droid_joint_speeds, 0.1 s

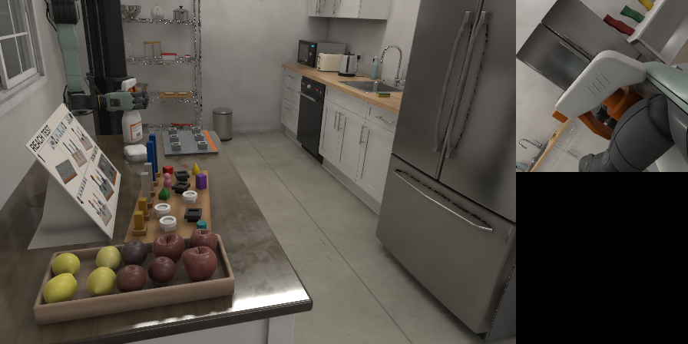R joints -62 -1 108 89 -87 18, 15 426 1113, -100 -9 0, -9 100 -1, 33, tips 20 15 149, 29 67 145, 6 67 143, -17 68 139. Torso joints 723. Base. Camera 1104 1792 1462, -77 -51 -39, -57 82 4

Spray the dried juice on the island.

[0.00, 0.00, 0.00, 0.00, 0.00, 0.00, 0.80, 0.000, 0.000, 0.000, -0.005, -0.035, -0.018, 0.005, -0.035, -0.020, 0.002, -0.035, -0.019, 0.000, 0.000, 0.000, 0.00]
